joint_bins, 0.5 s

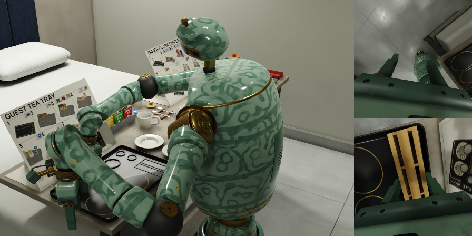R joints 90 -4 -92 69 -126 82 -27, 530 124 42, 11 24 -96, 97 -22 6, 59. L joints -27 74 62 120 154 -153 104, 325 499 196, 0 0 -100, 38 -93 0, 70. Torso joints 243. Base. Camera -199 1261 903, 28 -85 -44, -95 -31 0

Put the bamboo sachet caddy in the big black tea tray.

132 129 127 135 124 129 134 116 128 128 128 128 128 128 128 162 128 128 128 128
